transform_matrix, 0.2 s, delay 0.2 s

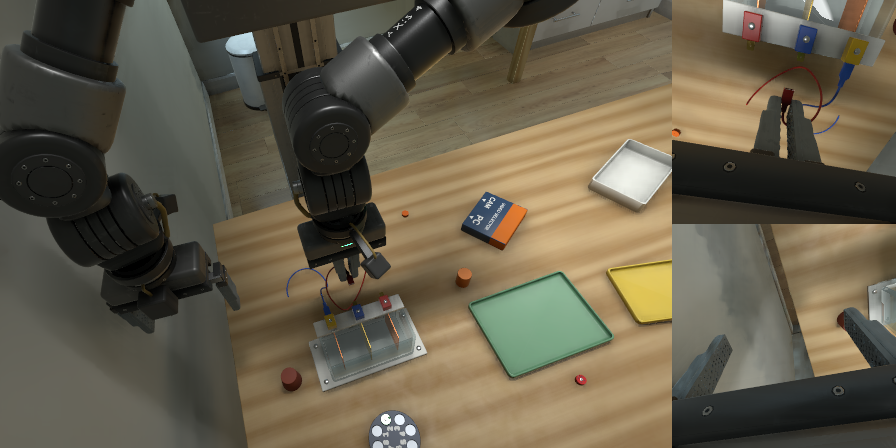R 509 -262 156, 0 0 -100, 0 100 0, 110. L 482 -35 109, -1 0 -100, 6 -100 0, 8. Base. Camera 795 -75 637, -61 7 -79, 24 97 -10
right matrix: -1.000 0.000 0.000 0.509 0.000 1.000 0.000 -0.262 0.000 0.000 -1.000 0.156; gripper: 0.110
left matrix: 0.998 0.058 -0.009 0.482 0.058 -0.998 -0.001 -0.035 -0.009 0.000 -1.000 0.109; gripper: 0.008
base: 0.000 0.000 0.000

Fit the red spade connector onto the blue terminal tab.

left matrix: 0.998 0.057 0.001 0.499 0.057 -0.998 -0.003 -0.039 0.001 0.003 -1.000 0.094; gripper: 0.000
